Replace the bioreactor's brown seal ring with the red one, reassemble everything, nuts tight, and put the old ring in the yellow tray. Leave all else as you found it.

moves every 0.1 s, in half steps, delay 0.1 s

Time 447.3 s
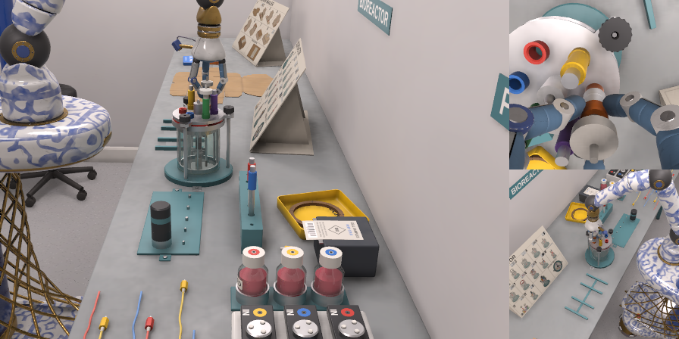C524 R473611622498600500575502567016t500483646i515508646m487508646e411504598

Rt500504498i494496497m506496497
Rt500499500i501500500m499500500
Rt500499500i501501500m499501500
Rt500499500i501501500m499501500
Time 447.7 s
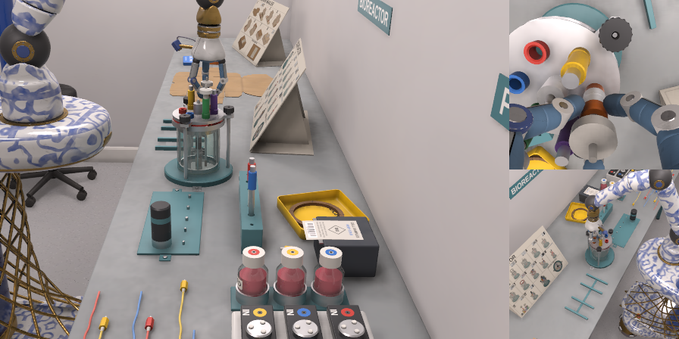C524 R473611622498600500575502567020t500481646i516509646m486508647e411504598

Rt500498500i501501500m499501500
Rt500495500i504502500m495503500
Rt500491500i507504500m491505500
Rt500493500
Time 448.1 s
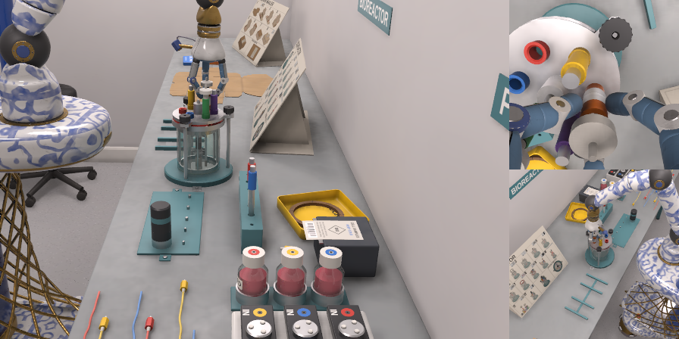C524 R473611622498600500575502567026t500478646i519510646m483510647e411504598

hold
hold
Ri501501500
hold
hold
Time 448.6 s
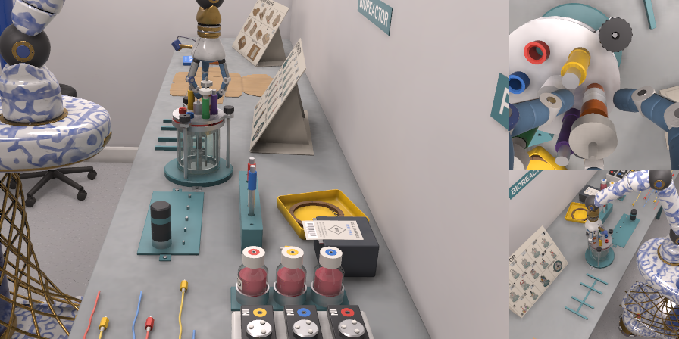C524 R473611622498600500575502567039t500472646i524514647m476514647e411504598

R500474500t500504501i496498500m504498500
R500448500
R501426498500498500500t500502500i499499500m501499500
R502420492t500505498i494496498m507496497
